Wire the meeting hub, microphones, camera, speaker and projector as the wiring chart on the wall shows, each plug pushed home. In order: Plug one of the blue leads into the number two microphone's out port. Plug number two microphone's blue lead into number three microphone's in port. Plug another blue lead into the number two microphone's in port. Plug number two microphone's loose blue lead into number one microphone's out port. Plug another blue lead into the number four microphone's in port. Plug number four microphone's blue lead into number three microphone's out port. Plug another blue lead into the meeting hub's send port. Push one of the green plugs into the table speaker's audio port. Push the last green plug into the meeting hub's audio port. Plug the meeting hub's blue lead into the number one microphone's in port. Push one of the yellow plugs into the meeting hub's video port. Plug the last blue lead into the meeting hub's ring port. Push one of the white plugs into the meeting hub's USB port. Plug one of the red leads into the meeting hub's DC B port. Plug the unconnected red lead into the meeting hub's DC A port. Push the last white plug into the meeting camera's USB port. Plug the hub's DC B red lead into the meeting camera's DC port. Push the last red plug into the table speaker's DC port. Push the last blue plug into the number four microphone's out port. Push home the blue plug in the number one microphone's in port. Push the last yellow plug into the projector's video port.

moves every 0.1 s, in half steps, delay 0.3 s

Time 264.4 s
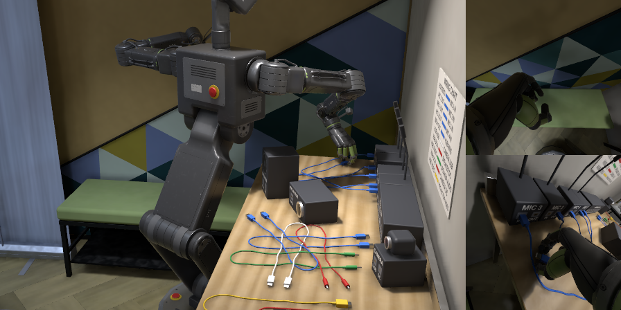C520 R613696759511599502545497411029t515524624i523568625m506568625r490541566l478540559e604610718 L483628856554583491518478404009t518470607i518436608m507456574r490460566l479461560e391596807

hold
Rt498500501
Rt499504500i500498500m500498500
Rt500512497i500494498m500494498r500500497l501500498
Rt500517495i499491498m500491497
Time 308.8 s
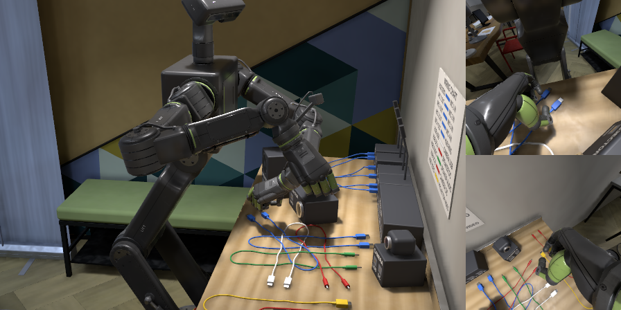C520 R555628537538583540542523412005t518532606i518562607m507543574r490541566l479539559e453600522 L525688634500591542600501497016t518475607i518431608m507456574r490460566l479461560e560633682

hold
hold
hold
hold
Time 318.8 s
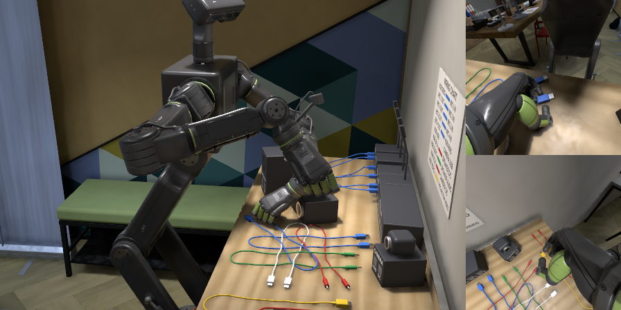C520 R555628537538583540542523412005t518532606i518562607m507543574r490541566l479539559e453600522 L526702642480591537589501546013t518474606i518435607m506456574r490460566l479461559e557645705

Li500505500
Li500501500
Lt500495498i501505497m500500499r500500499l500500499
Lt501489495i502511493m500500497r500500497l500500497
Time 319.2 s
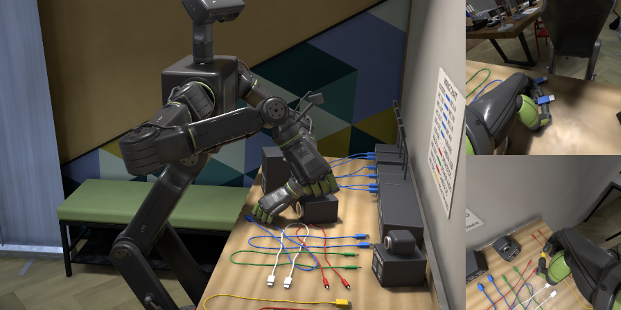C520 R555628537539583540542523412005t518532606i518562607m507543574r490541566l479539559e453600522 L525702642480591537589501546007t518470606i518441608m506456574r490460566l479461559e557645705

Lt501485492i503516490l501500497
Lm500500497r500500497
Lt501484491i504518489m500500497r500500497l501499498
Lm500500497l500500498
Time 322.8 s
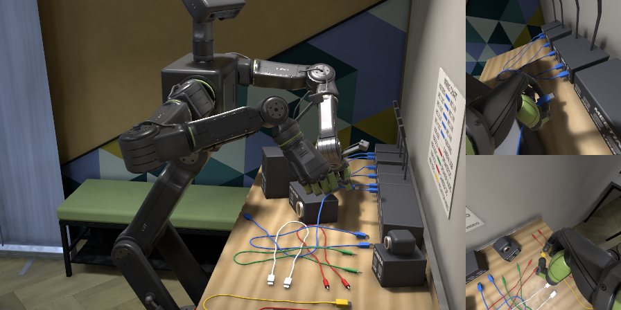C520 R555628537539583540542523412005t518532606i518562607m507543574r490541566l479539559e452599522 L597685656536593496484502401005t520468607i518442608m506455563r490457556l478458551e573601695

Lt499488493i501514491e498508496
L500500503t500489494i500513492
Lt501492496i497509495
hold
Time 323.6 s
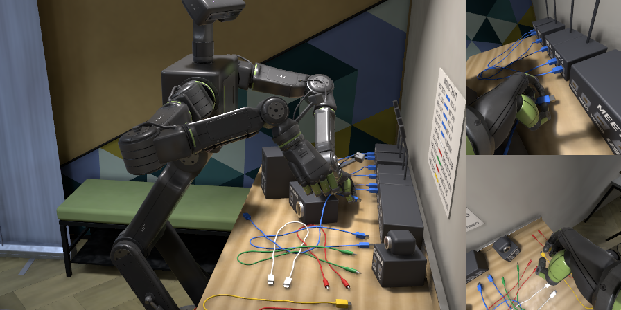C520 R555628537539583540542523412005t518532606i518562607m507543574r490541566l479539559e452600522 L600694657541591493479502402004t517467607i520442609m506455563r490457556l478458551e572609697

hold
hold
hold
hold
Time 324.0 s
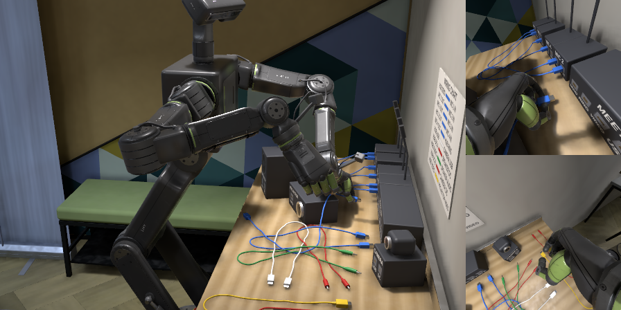C520 R555628537538583540542523412005t518532606i518562607m507543574r490541566l479539559e452600522 L600694657541591493479501402005t518468607i518441609m506455563r490457556l478458551e572609697

L514496502500496500500t501489494i502512493
L530494502500492500500t501485492i503516490
L541494501500490500500t501484491i503517489
L543494503500490500500t501482490i504518488
L537496500498492499500
L527498499t502479488i503521486
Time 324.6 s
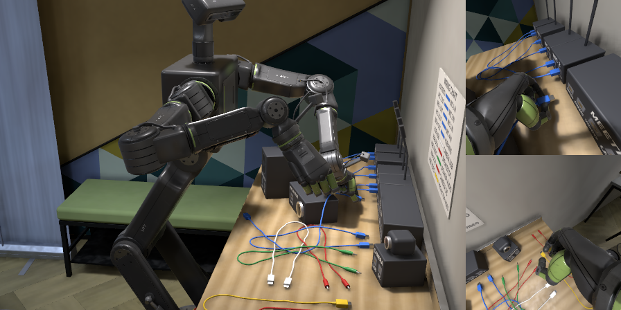C520 R555628537539583540542523412005t518532606i518562607m507543574r490541566l479539559e452600522 L604694657541591494483502401005t518468607i518442609m506455563r490457556l478458551e572609696

L514498499t503477485i505523483
Lt502480488i504520486m500500499r500499499
Lt501484491i503517489
hold
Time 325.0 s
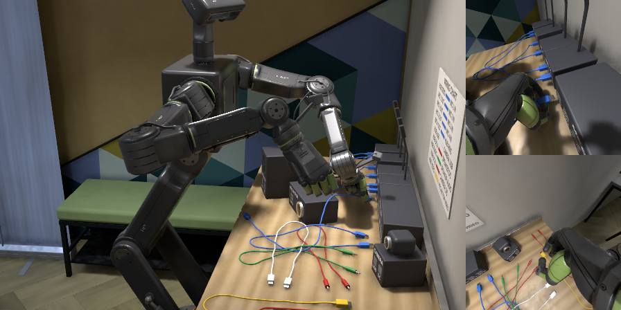C520 R555628537538583540542523412005t518532606i518562607m507543574r490541566l479539559e452600522 L612693657542591496488501401004t518468607i519442609m506455563r490457556l478458551e571610694

hold
hold
L500500503
L504500501500502500500
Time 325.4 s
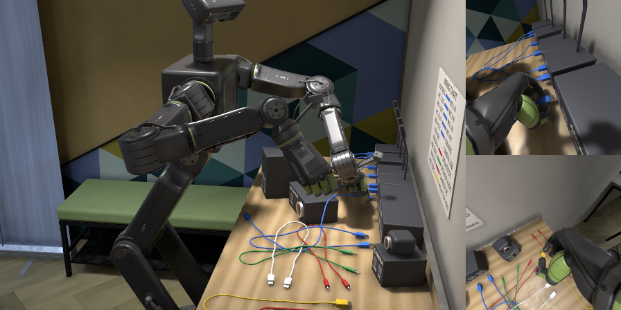C520 R555628537539583540542523412005t518532606i518562607m507543574r490541566l479539559e452600522 L612693657542591496487501401004t518468607i519442609m506455562r490457555l478458551e571610693

L507500501
L507498501
L504498501
L504498501
L506498502
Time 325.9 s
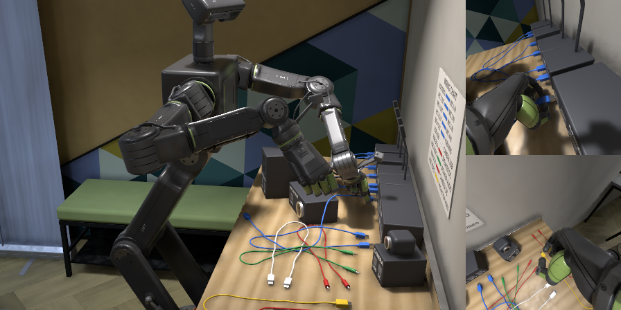C520 R555628537539583540542523412005t518532606i518562607m507543574r490541566l479539559e452600522 L613694657542591496487502401004t518468607i519442609m506455562r490457555l478458551e571610693

L507498501t502482490i503518488m500500501r500500501
L507498501t503480487i504521485
Lt504477485i505523482
Lt505474483i506526480
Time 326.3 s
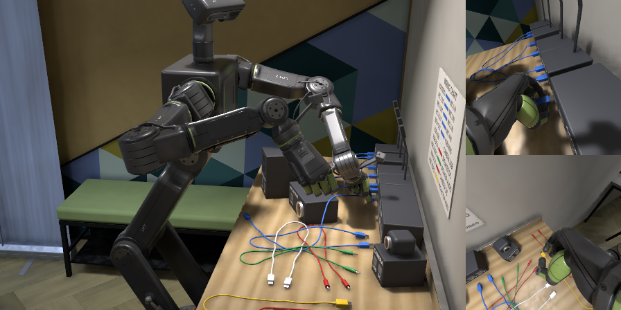C520 R555628537539583540542523412005t518532606i518562607m507543574r490541566l479539559e452600522 L614694656542591496487502401004t517468607i519442609m506455562r490457555l478458551e571611693

Lt506472480i507528477
Lt506470477i508529474
hold
hold
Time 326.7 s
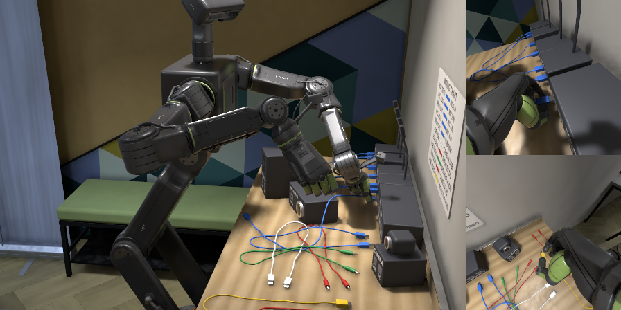C520 R555628537539583540542523412005t518532606i518562607m507543574r490541566l479539559e452599522 L614694656542591496486502401004t516467607i518441609m506455563r490457556l478458551e571611693

L504494501505500497500
L504492501511498496500
L506494502513498498500
L505498504513500498500
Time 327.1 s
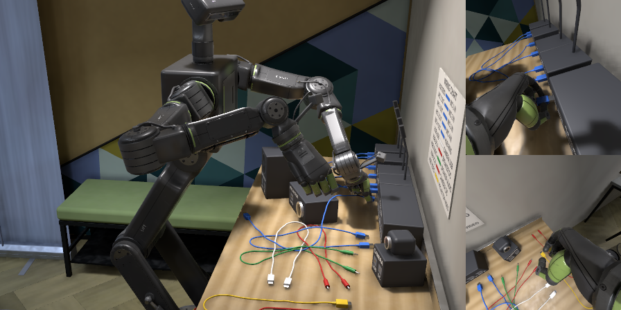C520 R555628537539583540542523412005t518532606i518562607m507543574r490541566l479539559e452599522 L614694656542591496486501401004t516466607i518440610m506455563r490457556l478458551e571611693

L505498504511500496500
L505500504
L505500504496500499500
L506500502486500501500
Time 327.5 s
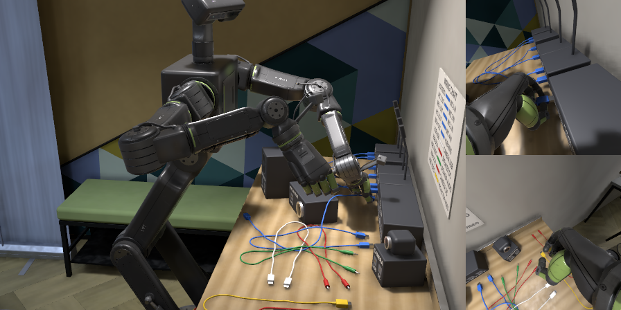C520 R555628537539583540542523412005t518532606i518562607m507543574r490541566l479539559e452599522 L614693656543590503487510401003t516466607i518440610m506455563r490457556l478458551e570612688

L504498501480500504500
L504496501478500504500
L504494501480500504500
L504494501485500503500
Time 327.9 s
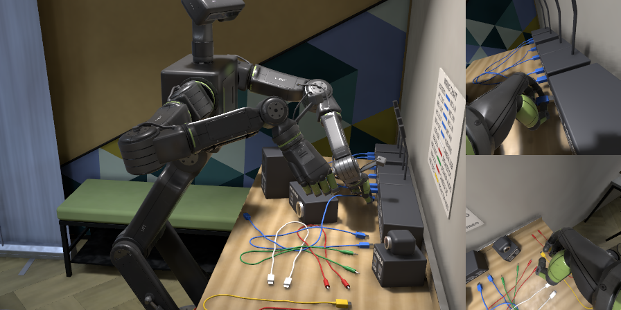C520 R555628537539583540542523412005t518532606i518562607m507543574r490541566l479539559e453599522 L614694656544590502487508401003t516466607i518440609m506455563r490457556l478458551e570612689

L504494501496500499500
L506496502505500497500
L506498502511500496500
L506498502510500498500
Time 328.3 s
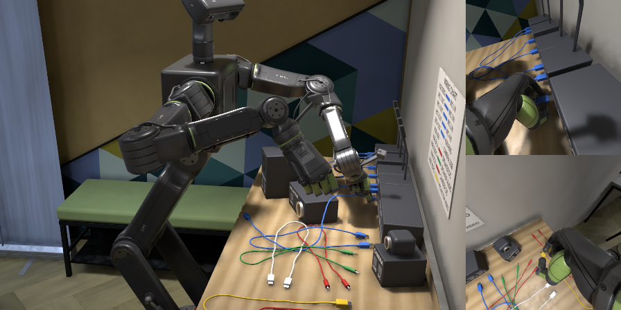C520 R555628537538583540542523412005t518532606i518562607m507543574r490541566l479539559e453599522 L614693656540591490487495401003t516466607i518440609m506455563r490457556l478458551e572610696

L505498504507500498500
hold
hold
hold
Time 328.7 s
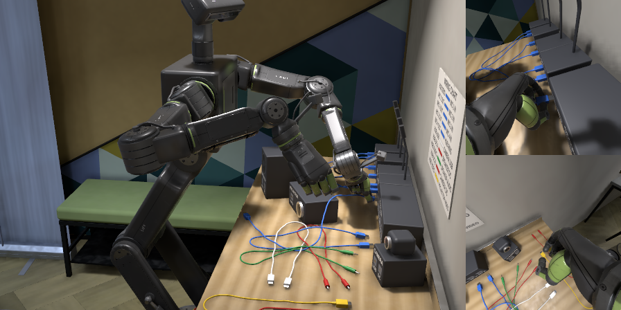C520 R555628537539583540542523412005t518532606i518562607m507543574r490541566l479539559e452599522 L614693656542591495487501401003t516466606i518440609m506455563r490457556l478458551e571610693

L497500503
L490502505
L485504508
L483502507t504474481i507529477m500500499r500500499
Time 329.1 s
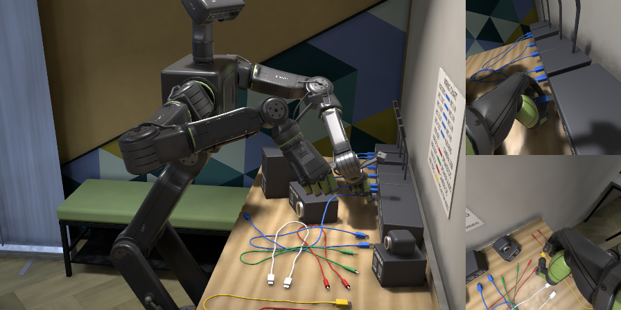C520 R555628537539583540542523412005t518532606i518562607m507543574r490541566l479539559e452599522 L614693656542591496487502401003t516466606i518440609m506455563r490457556l478458551e571611692

Lt504478485i506526482m500499498r500499498l500499499
L495498503t503481488i505523485l500499498
Lt503485491i504519489l500500499
Lt502485491
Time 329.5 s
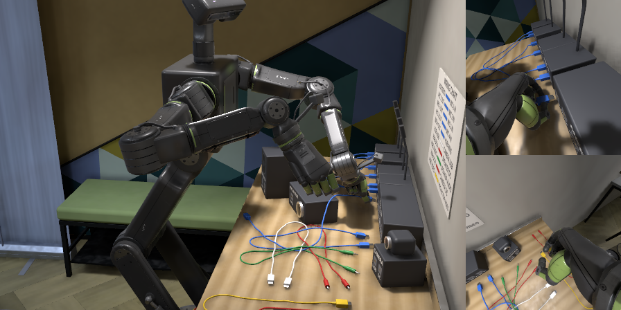C520 R555628537538583540542523412005t518532606i518562607m507543574r490541566l479539559e452600522 L612694657542591496487502401003t517466607i518440609m506455562r490457556l478458551e571611693

L499498502m500501501l501501501
Lr500501501
hold
hold
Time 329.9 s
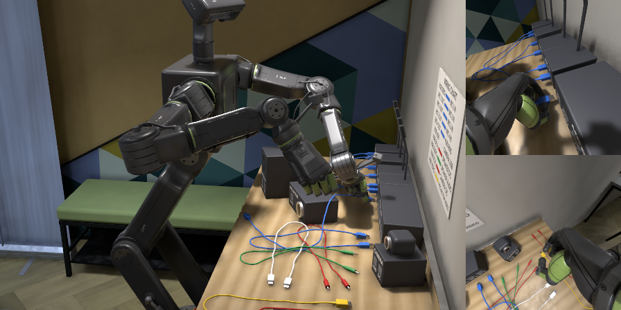C520 R555628537539583540542523412005t518532606i518562607m507543574r490541566l479539559e452600522 L611694657542591496487502401005t517467607i518441610m506454561r490456555l478458549e571611693

L503498500
L508498499
L508498499
L507496501
L506496502
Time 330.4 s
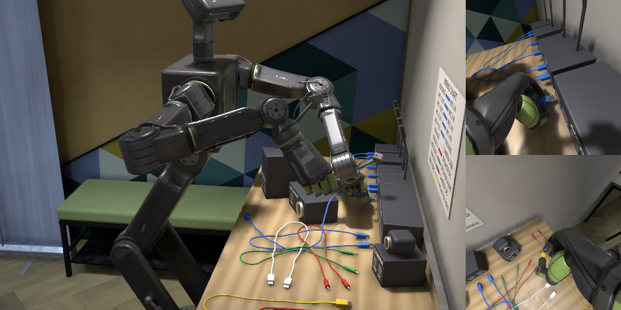C520 R555628537539583540542523412005t518532606i518562607m507543574r490541566l479539559e452600522 L612694657542591496487502401004t517467607i518441610m506455562r490457556l478458550e571611693

L506498502
L506498502
L507496501t503481488i505520486m500500501l500500501
Lt503478486i505523484
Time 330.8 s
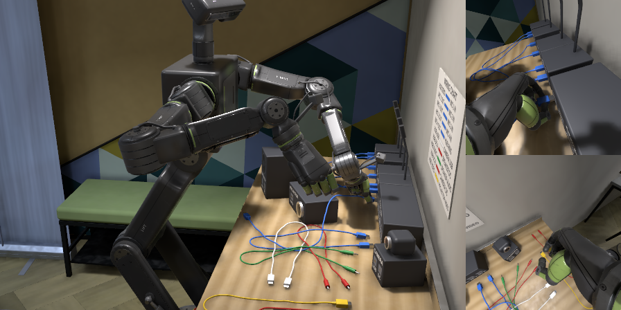C520 R555628537539583540542523412005t518532606i518562607m507543574r490541566l479539559e452600522 L614694656542591496487502401004t517467607i518441610m506455562r490457556l478458550e571611692

L507498501t504475484i506525481
Lt505473481i507527478
Lt505470478i507529475
Lt506469477i508530474
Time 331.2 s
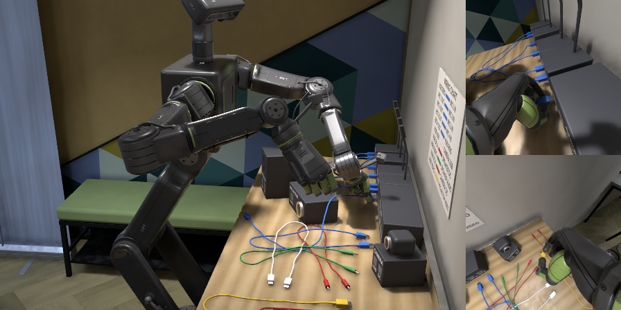C520 R555628537539583540542523412005t518532606i518562607m507543574r490541566l479539559e452599522 L614694657542591497487502401004t517467607i518441610m506455562r490457556l478458551e571611692

hold
Lt506470477
hold
hold
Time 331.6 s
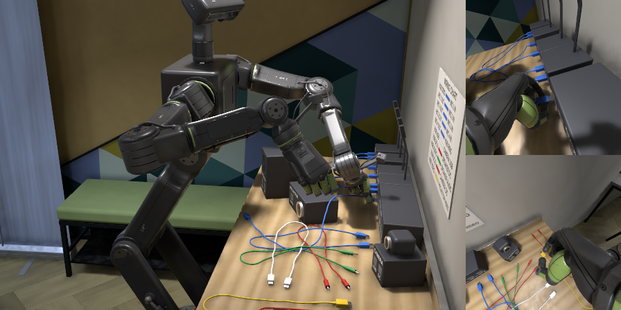C520 R555628537539583540542523412005t518532606i518562607m507543574r490541566l479539559e452599522 L614694657542591497487502401004t516466607i518440610m506455563r490457556l478458551e571611692

L504492498504500498500
L505490497508500497500
L505492497512500495500
L504496501514500496500
L503500503511500496500
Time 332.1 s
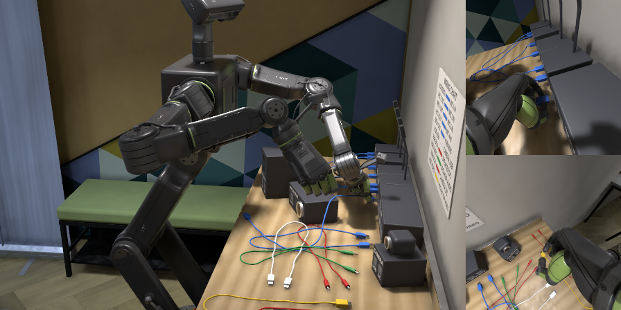C520 R555628537539583540542523412005t518532606i518562607m507543574r490541566l479539559e452599522 L614694656542591498487503401003t516466607i518440610m506455563r490457556l478458551e571611691

L502502504
L503502503494500500500
L502500501486500504500
L503498500480500504500
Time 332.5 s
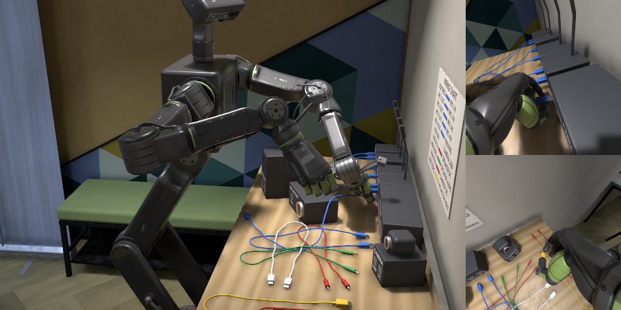C520 R555628537539583540542523412005t518532606i518562607m507543574r490541566l479539559e452599522 L614693656544590505487512402003t516465606i518439610m506455563r490457556l478458551e570612687

L503496500478500504500
L503494503479500503500
L503494503486500501500
L503496503497502500500
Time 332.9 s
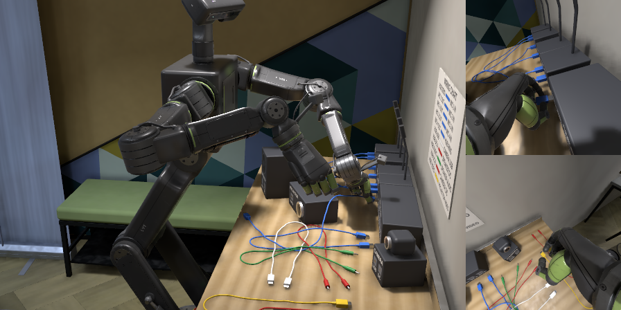C520 R555628537539583540542523412005t518532606i518562607m507543574r490541566l479539559e452599522 L614694656542591499487504401003t516465606i518439610m506455563r490457556l478458551e571611690

L503498503507502498500
L503498503510500498500
L502500501510500498500
L503500503507500498500
